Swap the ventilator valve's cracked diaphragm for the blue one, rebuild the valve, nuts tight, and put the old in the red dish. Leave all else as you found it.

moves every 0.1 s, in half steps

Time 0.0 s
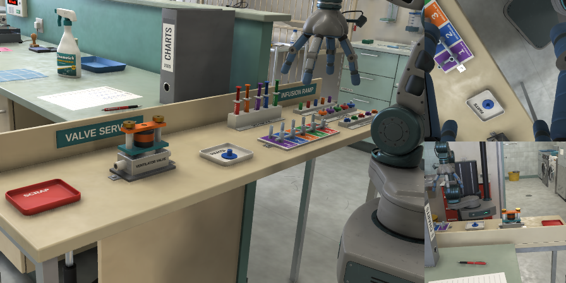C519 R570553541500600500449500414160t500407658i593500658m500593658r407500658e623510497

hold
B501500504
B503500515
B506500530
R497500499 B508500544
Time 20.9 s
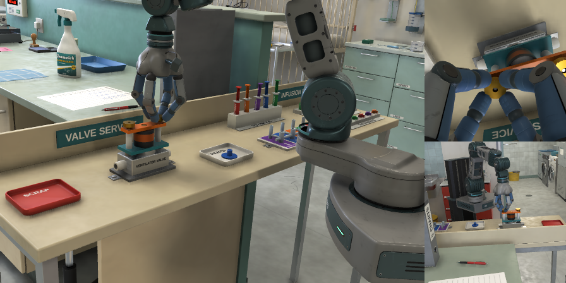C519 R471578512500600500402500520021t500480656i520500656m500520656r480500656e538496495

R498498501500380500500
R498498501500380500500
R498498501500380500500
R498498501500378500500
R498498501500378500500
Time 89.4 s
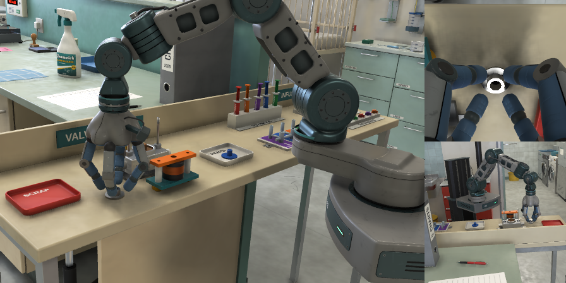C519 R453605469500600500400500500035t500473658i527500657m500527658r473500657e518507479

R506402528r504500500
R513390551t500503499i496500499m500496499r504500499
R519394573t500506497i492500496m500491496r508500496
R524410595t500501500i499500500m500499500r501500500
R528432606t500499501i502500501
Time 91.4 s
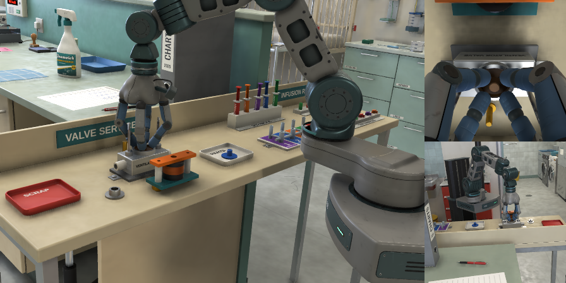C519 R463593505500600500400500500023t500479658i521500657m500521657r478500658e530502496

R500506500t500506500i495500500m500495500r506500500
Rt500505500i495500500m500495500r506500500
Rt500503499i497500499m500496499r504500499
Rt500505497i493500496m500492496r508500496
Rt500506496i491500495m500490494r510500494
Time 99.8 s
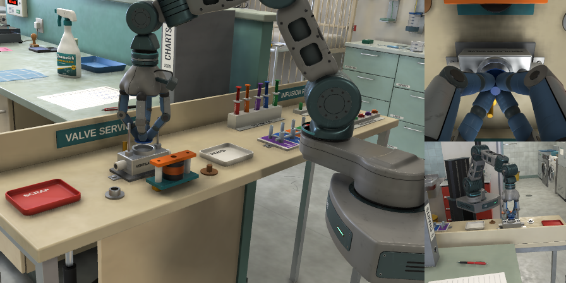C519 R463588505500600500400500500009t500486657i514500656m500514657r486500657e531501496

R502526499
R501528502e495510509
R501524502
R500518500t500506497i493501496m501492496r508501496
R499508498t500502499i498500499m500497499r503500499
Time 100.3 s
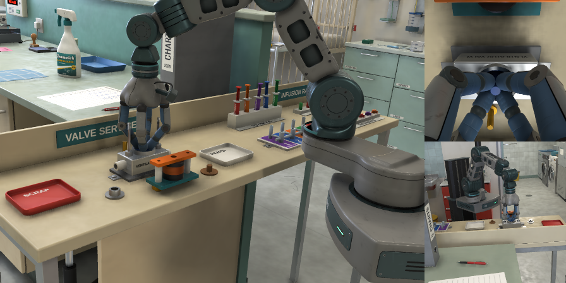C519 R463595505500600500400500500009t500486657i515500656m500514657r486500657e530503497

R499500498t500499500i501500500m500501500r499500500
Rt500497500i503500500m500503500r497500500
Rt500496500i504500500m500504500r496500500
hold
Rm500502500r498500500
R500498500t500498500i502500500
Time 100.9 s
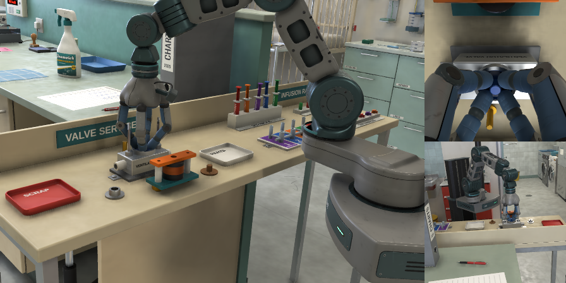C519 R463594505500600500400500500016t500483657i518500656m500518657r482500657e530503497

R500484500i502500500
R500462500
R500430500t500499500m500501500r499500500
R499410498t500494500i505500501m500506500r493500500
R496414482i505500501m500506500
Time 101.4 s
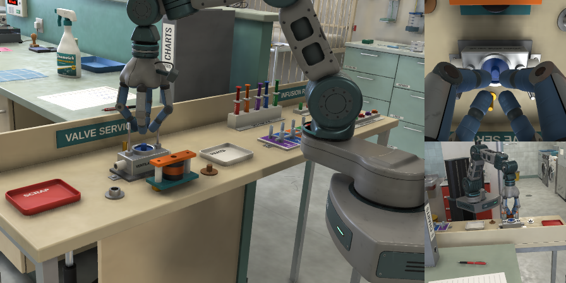C519 R463581505500600500400500500021t500480657i521500656m500520657r480500657e533500496

R490436460t500495501i505500501
R479474426
R473512400
R470546388m500501500
R472566392
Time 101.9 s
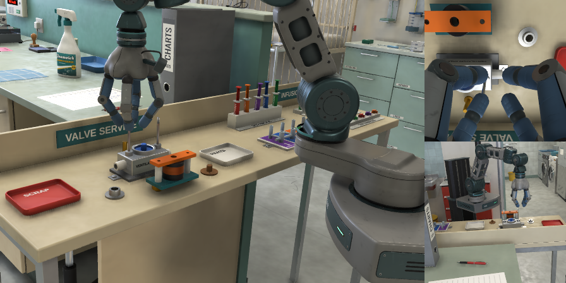C519 R458577485500600500400500500031t500474658i525500657m500525657r475500657e529500486

R475580408
R481584427
R489570459
R497548484e488516499
R500522500
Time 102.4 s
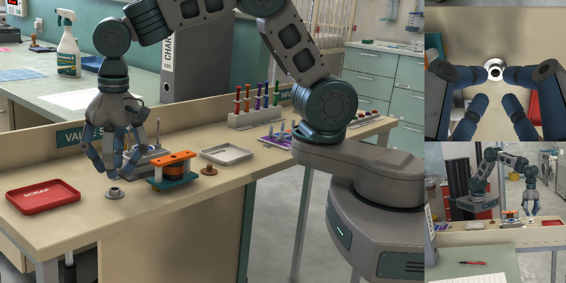C519 R453596468501600501400501500032t500474658i525500657m500525657r475500657e520505479

R501506502
hold
R500500500
hold
hold
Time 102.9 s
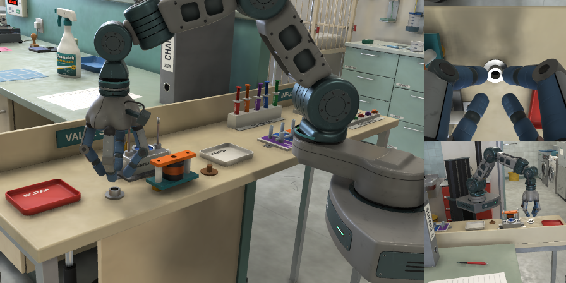C519 R453597469500600500400500500032t500474658i525500657m500525657r475500657e520506479

hold
hold
R499500503
hold
hold
hold
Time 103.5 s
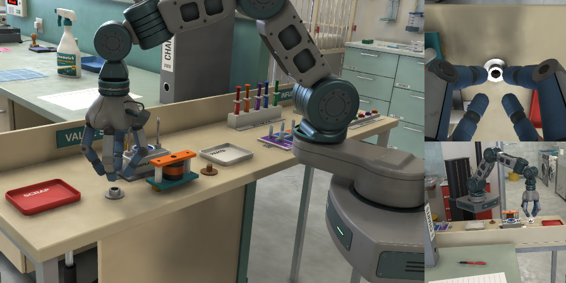C519 R453597469500600500400500500032t500474658i525500657m500525657r475500657e520506479

R502510499
R501524497
R499538498
R500542500
R500536500
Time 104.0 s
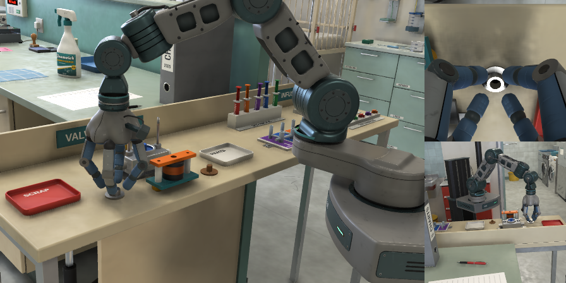C519 R453605469500600500400500500032t500474658i525500657m500525657r475500657e517508479

R500522500t500506500i495500500m500496501r504500501
R500510500
R500504500t500506500i495500500m500496500r505500500
R500502500t500502499i499500499m500498499r502500499
Rt500504498i494500498m500493497r506500497
Rt500507496i490500495m500489495r510500495
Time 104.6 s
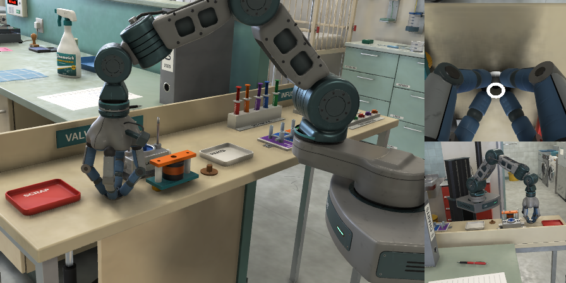C519 R453607469500600500400500500022t500480658i521500657m500522657r479500657e516509479

Rt500507497i489500496r511500496
Rm500490496r510500496
Rt500507497m500489495
Ri490500495r510500495
R502498499r511500495
Ri489500495
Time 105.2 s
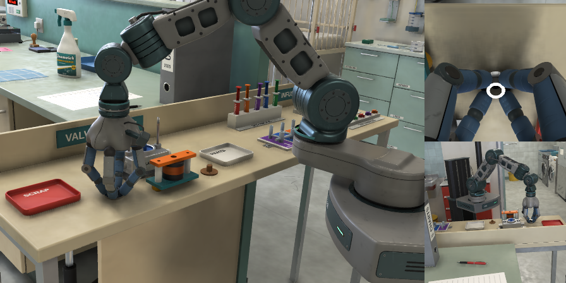C519 R453607469500600500400500500020t500481657i519500657m500521657r480500657e516509479

Rm500488495
R500500500
hold
R500490500
R500474500
R502444508
R505410520
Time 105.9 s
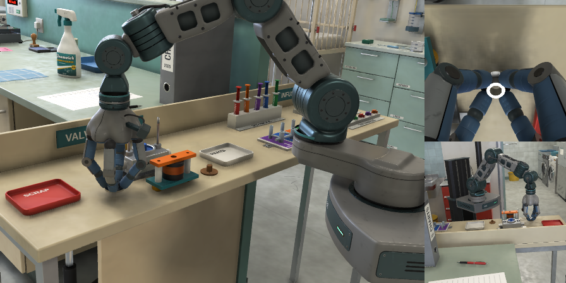C519 R453601469500600500400500500020t500481657i519500657m500520657r480500657e519507479

R511390541
R516388563
R522400585
R528416602
R530446607
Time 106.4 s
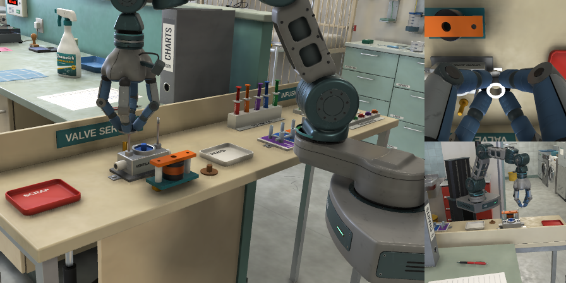C519 R458574487500600500400500500020t500481657i519500657m500520657r480500657e530499488

R528482602
R519526579
R511566548e500512529
R505576520
R503562505
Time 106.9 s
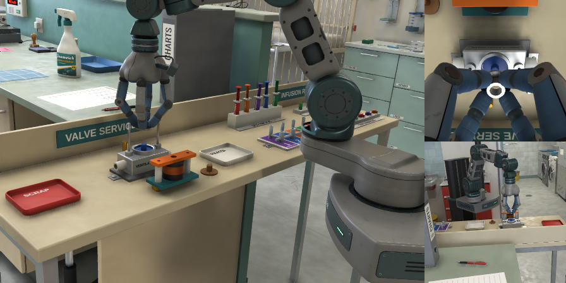C519 R463582505501600500400501500020t500481657i519500657m500520657r480500657e533501496

R502536499
R501514497i488500494
R500502500
hold
hold
R500508500
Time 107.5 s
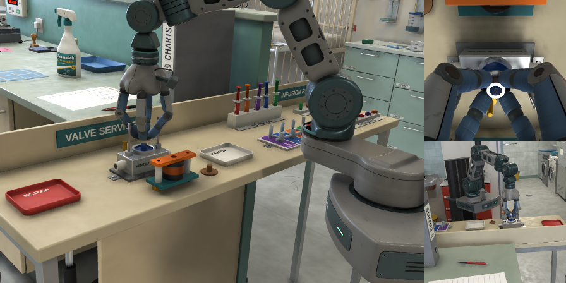C519 R463587505500600500400500500020t500481657i519500657m500520657r480500657e532501496

R498516501
R498524501
R498526501
R500524500
R500518500t500505498i491500496m500491496r509500496
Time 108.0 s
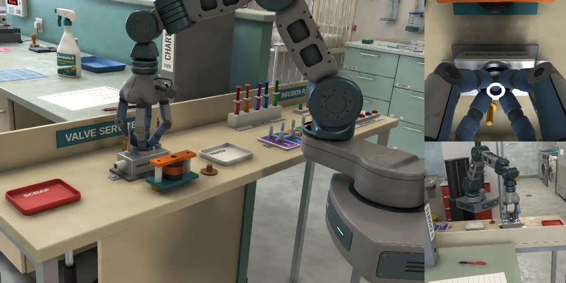C519 R463593505500600500400500500020t500481657i519500657m500520657r480500657e530503497

Rt500502500i497500499m500497499r503500499
R500502500t500499500i501500500m500501500r499500500
Rt500497500i503500500m500504500r496500500
Rt500495499i506500500m500506500r495500500
Rt500492500i508500500m500508500r493500500
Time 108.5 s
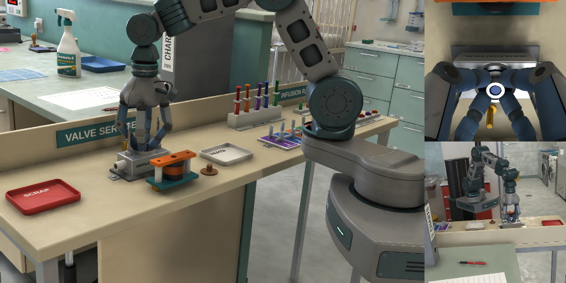C519 R463594505500600500400500500023t500479657i521500656m500521656r479500657e530503497

Rt500492500i509500501m500509501r492500501
Rt500492501i509500501m500509502r491500501
Rt500492502i509500502m500509502r491500502
Rm500505501r495500501
Rt500502500i495500499m500495499r502500500
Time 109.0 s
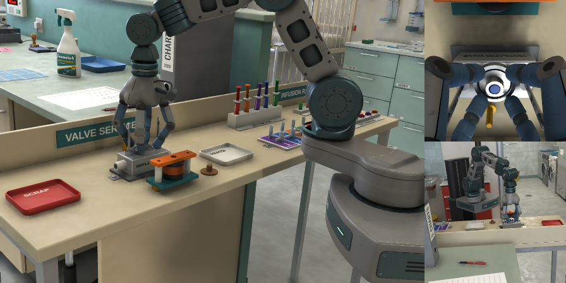C519 R463594505500600500400500500043t500469658i531500657m500531658r474500656e530503497

Rt500508497i488500496m500488496r508500498
Rt500510497i485500495m500485495r511500497
R502500499r510500497
R501486502t500507497i489500495m500489495r507500497
R501468502t500506498i491500497m500491497r503500499
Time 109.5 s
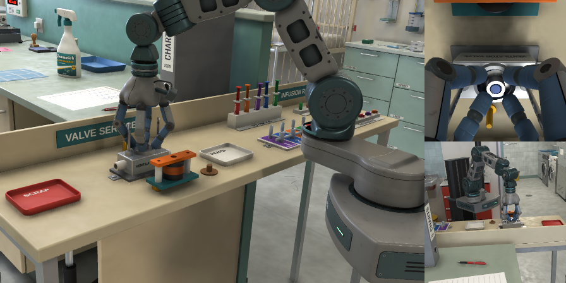C519 R463593505500600500400500500030t500475656i523500655m500524656r482500654e530502497

R497436504t500504498i493500497m500492497r502500499
R491418509t500498503i504500504m500504504r494500505
R477426526t500498503m500504504
R464452546t500499503i504500504
R449498561t500501500i501500501m500500501r501500500
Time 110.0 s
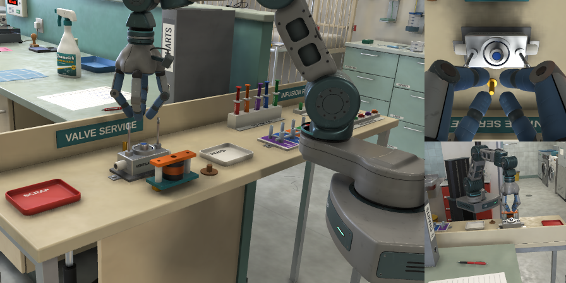C519 R460577509500600500400500500025t500477657i521500656m500521656r480500657e529502497

R444540568t500505498i494500498m500493498r508500497
R454574557t500501500i500500501m500500501r499500500
R469588539i501500501m500502501
R486572518
R494548505r498500501
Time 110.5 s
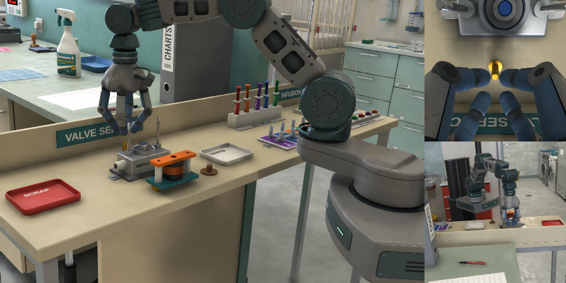C519 R449591523501600500400501500022t500479657i520500657m500520657r480500657e517513503

R498524501
hold
hold
hold
R502508499
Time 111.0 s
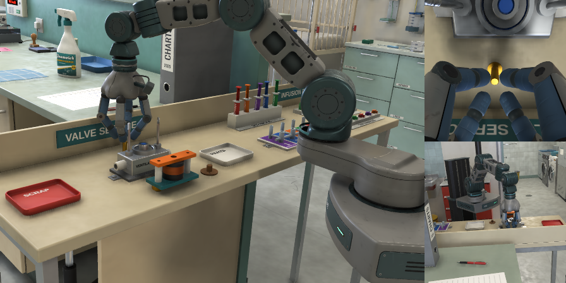C519 R449595523500600500400500500024t500479657i521500657m500522658r478500657e516514503

R504518498
R502528499
R500532500e498516510
R500528500e499512507
R501518502t500505500i495500500m500495500r505500500
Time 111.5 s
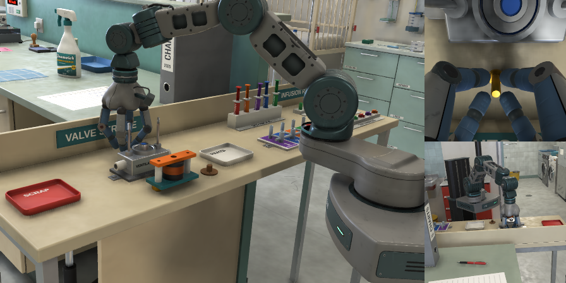C519 R449602523500600500400500500024t500479657i521500657m500522658r479500657e516516505

R499510498
Rt500505500i495500500m500495500r505500500
Rt500505500i495500500m500495500r505500500
Rt500505500i495500500m500495500r505500500
Rt500505500i495500500m500495500r505500500
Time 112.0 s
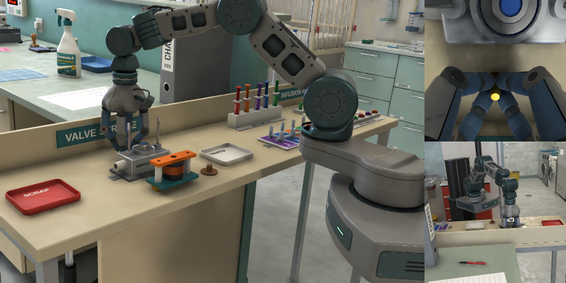C519 R449603523500600500400500500009t500486658i514500658m500515658r485500658e515516505

Rt500501499i499500499m500499499r501500499
R500498500t500503498i495500497m500494497r506500497
R502484499t500506496i490500494m500489494r510500494
R505464496t500508496i487500493m500487493r513500493
R517436479
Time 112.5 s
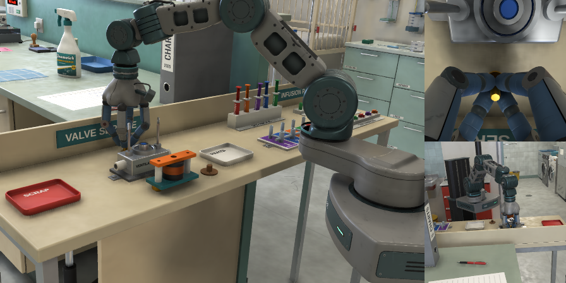C519 R450598522500600500400500500007t500487657i513500657m500513657r487500657e516515504

R532414461
R548410442
R555422433i489500494
R549448440
R538476454
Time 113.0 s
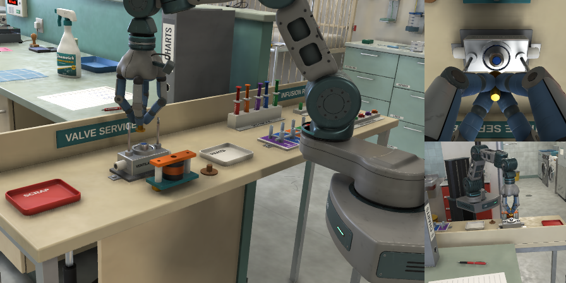C519 R462579507499600501400499500007t500487657i513500657m500513657r487500657e531501497

R519506475
R507522490
R500518500
R500506500
hold
R500500500
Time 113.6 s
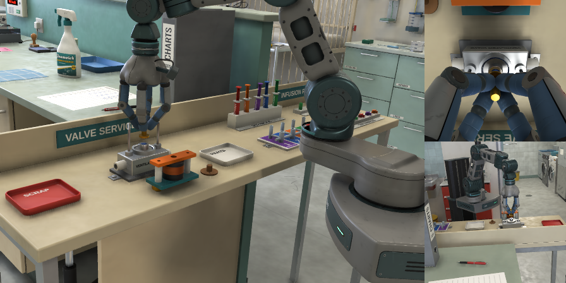C519 R463582505500600500400500500007t500487657i513500657m500513657r487500657e533500496

R500502500
R500508500
R500518500
R500520500
R501518502t500505498i492500496m500491496r509500496
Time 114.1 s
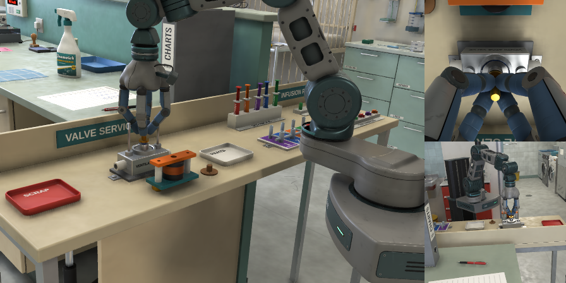C519 R463585505500600500400500500007t500487657i513500657m500513657r487500657e532501496

R500510500t500502499i497500499m500497499r503500499
R500504500t500499500i501500500m500501500r499500500
Rt500497500i503500500m500503500r497500500
Rt500495500i505500500m500505500r495500500
Rt500492500i508500500m500507500r492500500
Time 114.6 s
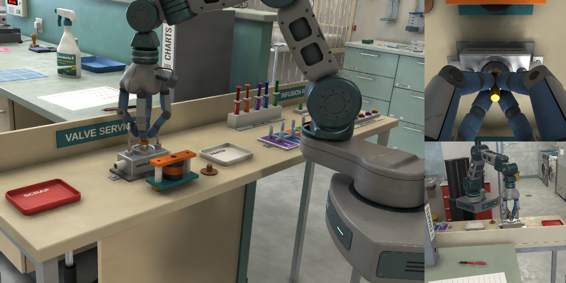C519 R463587505500600500400500500013t500484657i516500657m500516658r484500657e532501496

Rt500494500i506500500r495500500
Rm500503500
hold
hold
R500486500
